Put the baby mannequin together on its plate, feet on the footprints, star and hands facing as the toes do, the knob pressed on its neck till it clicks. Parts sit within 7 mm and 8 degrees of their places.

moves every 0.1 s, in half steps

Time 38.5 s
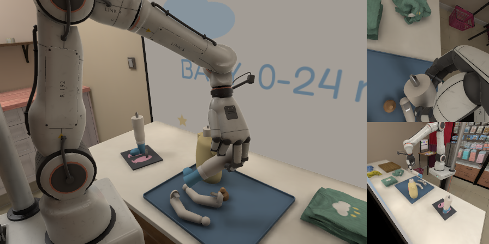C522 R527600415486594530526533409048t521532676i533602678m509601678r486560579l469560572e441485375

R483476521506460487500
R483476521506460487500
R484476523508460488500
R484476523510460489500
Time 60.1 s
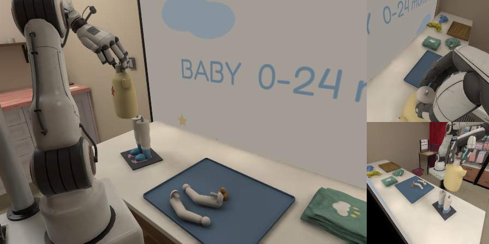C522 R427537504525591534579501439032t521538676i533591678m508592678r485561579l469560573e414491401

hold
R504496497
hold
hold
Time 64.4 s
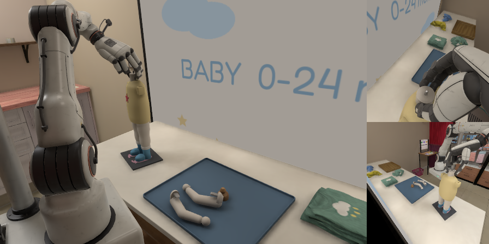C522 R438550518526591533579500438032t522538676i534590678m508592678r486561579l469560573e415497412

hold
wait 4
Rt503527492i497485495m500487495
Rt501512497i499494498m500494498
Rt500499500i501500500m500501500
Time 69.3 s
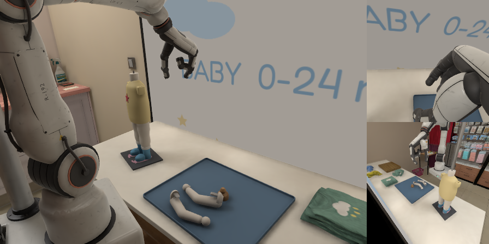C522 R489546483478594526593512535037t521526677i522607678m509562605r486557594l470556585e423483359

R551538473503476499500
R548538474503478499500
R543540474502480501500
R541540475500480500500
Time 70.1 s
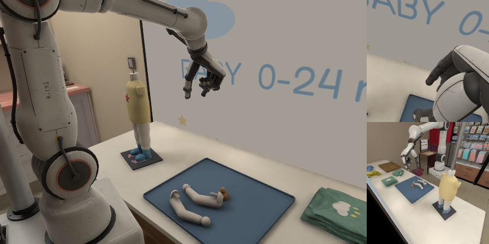C522 R506563474470593520578512562037t521526677i522607678m509562605r486557594l470556585e428483367

R534544476503480499500
R534544476504480500500
R535546474504478502500
R533548474502478501500
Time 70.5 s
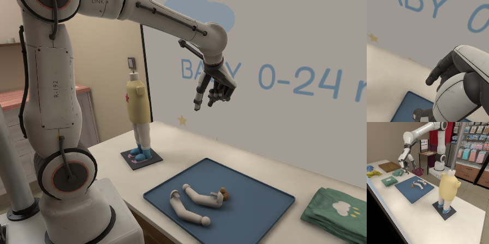C522 R514573469466593517566511574037t521526677i522607678m509562605r486557594l470556585e436484372

R534552472502476501500
R534554472503474499500
R535558468504474500500
R532560466504472502500
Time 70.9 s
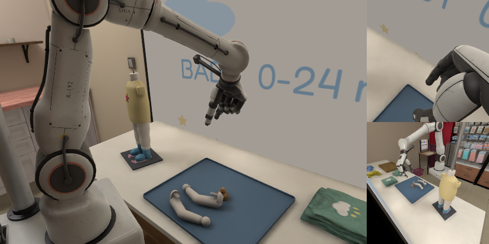C522 R522587462463592511549509587037t521526677i522607678m509562605r486557594l470556585e448487377

R533566463504468502500
R534570461504466502500
R533572458504466502500
R532572458506466501500
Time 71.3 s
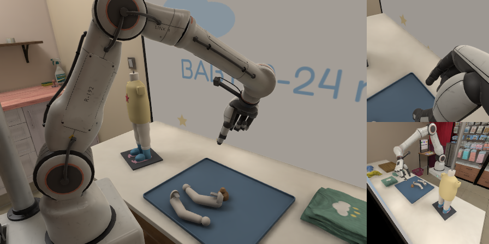C522 R529602453460591504525507597037t521526677i522607678m509562605r486557594l470556585e465494381

R530574457506464501500
R529576454504464502500
R524576454504464502500
R522576455505464503500
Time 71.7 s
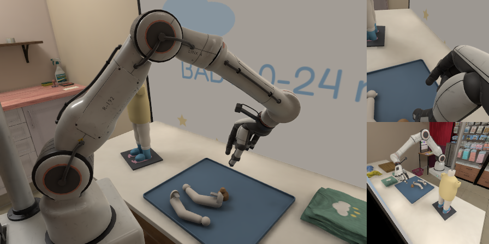C522 R536619443459591496497503600038t521526677i522607678m509562605r486557594l470556585e482506384

R517572459504466502500
R513566464502472501500
R504550473502480501500
R500536482502488501500
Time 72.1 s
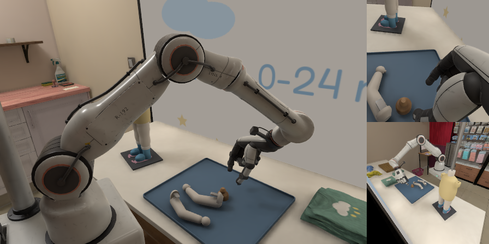C522 R538632436459591491478500598038t521526677i522607678m509562605r486557594l470556585e493518385

R497518492500494500500
hold
hold
hold
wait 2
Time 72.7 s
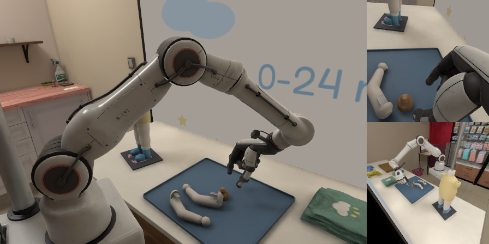C522 R538634436459591490477500597038t521526677i522607678m509562605r486557594l470556585e495519385

hold
R497498501
hold
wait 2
R484504492t500506500i500495500
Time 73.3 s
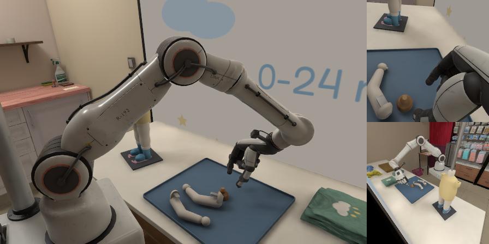C522 R538634436459591490477500597038t521526677i522607678m509562605r486557594l470556585e495519385

R469512485
R458526482t500506500i500495500
R455538483t500505500i500495500
R462540486t500504500i500495500
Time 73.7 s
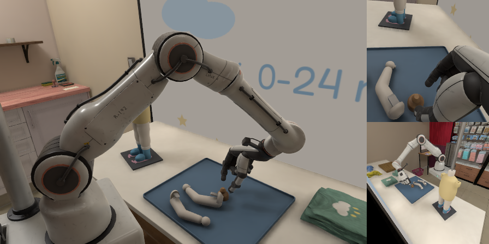C522 R531638433459591490477500597029t522532677i522602678m509562605r486557594l470556585e493517385

R476530491t500505500i499495500
R488516497t500505500i499495500
R495504497t500505500i499495500
Rt500505500i500494500
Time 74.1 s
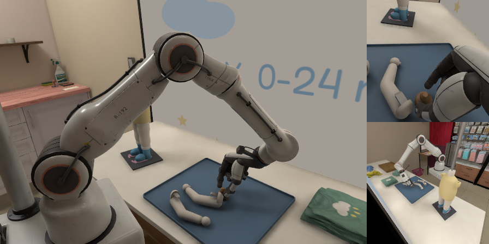C522 R527644432459591490477500597019t522539677i521596678m509562605r486557594l470556585e493517385

Rt500505500i500494500
Rt499505500i500494500
Rt499505500i500493500
Rt500505500i501493500
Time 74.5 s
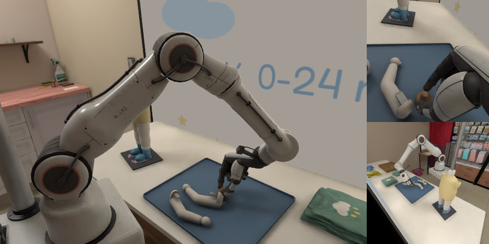C522 R527644432459591490477500597009t521545677i522588679m509562605r486557594l470556585e493517384

Rt501505500i501493500
Rt500503499i500496499
Rt501507497i501492497m500500497r500500497l501500497
R498500499t501512496i502488495m500499495r500500496l501501496
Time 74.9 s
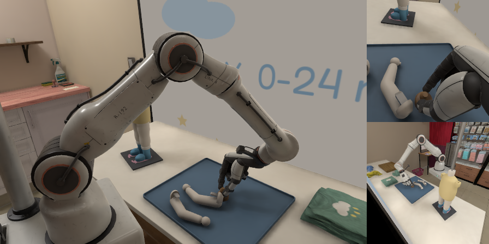C522 R527644432459591490477500597006t521546677i522585679m509562605r486557593l470556584e493517385

Rt501514496i502488496m500500495r500500496
Rm500500495r500500496l501501496
Rm500500496r500500496
R498496499m500500496r500501496l501501497
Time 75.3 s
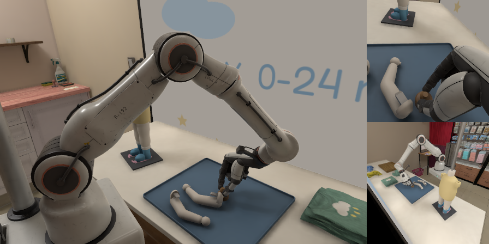C522 R527644432459591490477500597005t521547676i523585678m509562598r486557588l470557579e493517385

R498482499m500500496r500501496l500501497
R497466501m500500496r500501496l500501497
R493450510500506500500m500500496r499501496l500501497
R483442521500512500500t502513496m500500496r499501497l500501497
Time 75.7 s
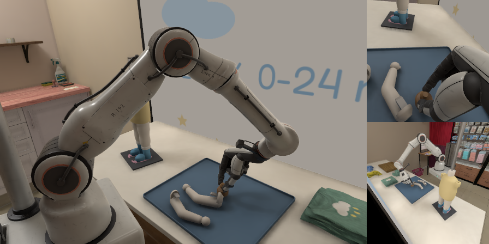C522 R526637433459591491479500598006t521547676i523585678m509562593r486558583l470558575e490513384

R472430535500518500500m500501496r499501497l500501497
R463422549500524500500
R457416557498528499500m500501498r500502499l500500499
R455416561497528501500
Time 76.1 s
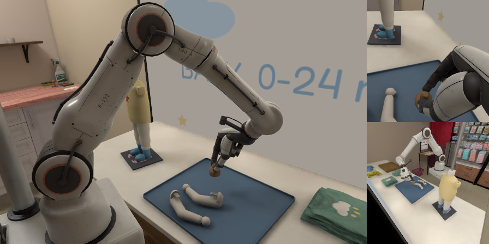C522 R519621443458591497496501600006t521547676i522585678m509564590r486559580l469559572e476501383

R453418560499528502500
R452420559500528500500
R450418558500528500500
R450418558500526500500
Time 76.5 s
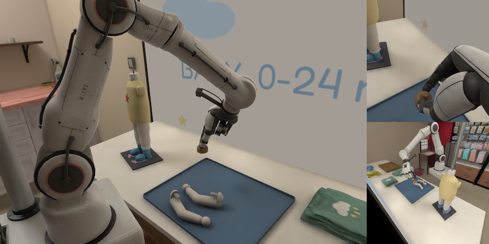C522 R509604457458591505517503599006t521547676i522585678m509564589r486560580l469559572e457490381

R448418557500526500500
R446420556500524500500
R444420555502522501500
R445420554502522501500
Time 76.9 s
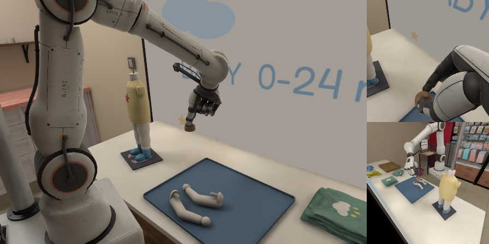C522 R497586470460591511534504594006t521547676i522585678m509564589r486560580l469559572e440485375

R447422550500520500500
R448424548500518500500
R448428548500516500500
R447430545500514500500
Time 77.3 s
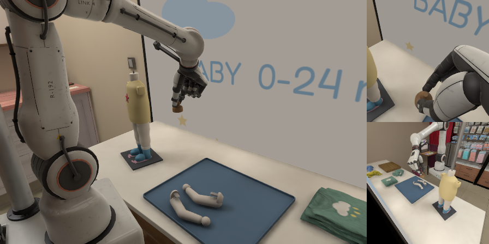C522 R486570481462591516547504588006t521547676i522585678m509564589r486560580l469559572e429483368

R446432543502514501500
R447432541502514501500
R447434541502512501500
R447432541502512501500
